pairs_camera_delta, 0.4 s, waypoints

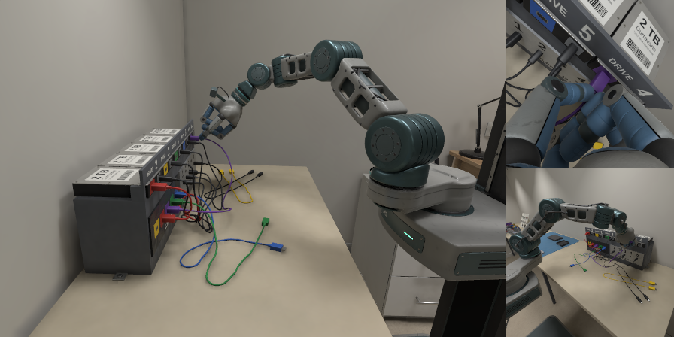R -161 -106 1025, -71 68 20, 0 -29 96, 0, tips 0 -6 155, -23 0 95, 0 13 157, 16 0 125. Base. Camera 434, 3 -94 -33

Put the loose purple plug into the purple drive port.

position x=-9 y=+2 z=-4 rotation rx=-0.2 ry=-0.3 rz=-0.2 thumb thumb_x=+0 thumb_y=+13 thumb_z=-9 index index_x=-1 index_y=+0 index_z=+3 middle middle_x=+0 middle_y=-21 middle_z=-13 ring ring_x=+4 ring_y=+0 ring_z=-4 | base forward=+0 left=+0 turn_left=-0.1
